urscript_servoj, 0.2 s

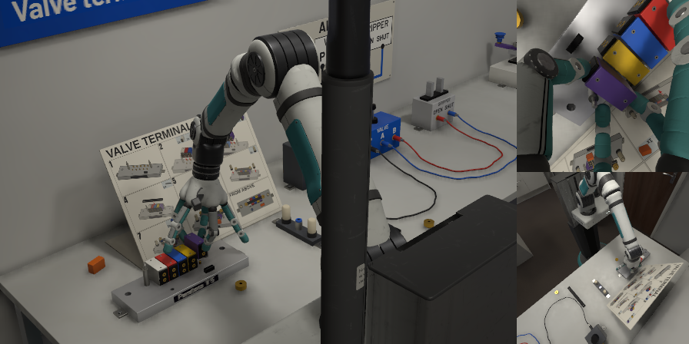R joints 13 38 93 15 54 -12, 617 -77 79, -3 22 -98, 98 -18 -7, 48, tips 0 -33 146, 89 -29 145, 21 30 147, -15 21 144, -99 -32 140. Torso joints 726. Base. Camera -527 703 935, 68 -57 -45, -66 -75 -3
servoj([0.2322, 0.6693, 1.6291, 0.2620, 0.9373, -0.2088])
rq_move(178)
set_thumb([0.000, -0.033, 0.146])
set_index([0.089, -0.029, 0.145])
set_middle([0.021, 0.030, 0.147])
set_ring([-0.015, 0.021, 0.144])
set_little([-0.099, -0.032, 0.140])
set_torso([0.726])
set_base([0.000, 0.000, 0.0000])

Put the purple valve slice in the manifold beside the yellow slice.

servoj([0.2309, 0.6783, 1.6305, 0.2730, 0.9262, -0.2104])
rq_move(201)
set_thumb([0.000, -0.025, 0.143])
set_middle([0.016, 0.018, 0.143])
set_little([-0.101, -0.033, 0.140])
set_base([0.000, 0.000, -0.0002])
